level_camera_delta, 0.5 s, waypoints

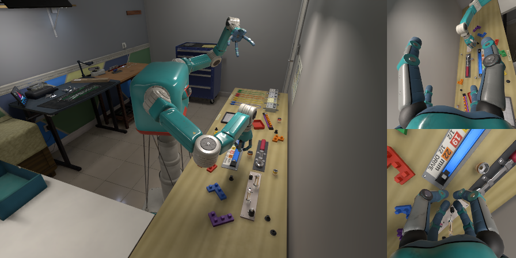R 230 626 839, 1 99 11, 88 5 -47, 17, tips 0 -17 122, 13 0 121, 0 14 122, -13 0 121. L 265 200 1243, 12 42 -90, -99 -5 -15, 126, tips 0 73 123, 73 0 123, 0 -73 123, -73 0 123. Base. Camera 745, -1 52 85, 100 2 0

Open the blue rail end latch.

R474559518487483500506t500498501i505500502m500504502r495500502 L500500500 B500500500
